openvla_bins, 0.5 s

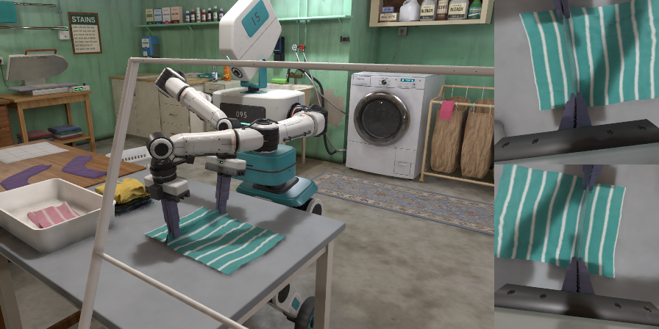R -84 141 1277, -11 98 14, -79 -17 59, 2. L -205 190 1131, 8 92 37, 78 17 -60, 2. Base. Camera 553, -1 -95 -30

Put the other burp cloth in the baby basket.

128 101 124 130 113 124 4 138 103 117 130 112 124 4 128 128 128
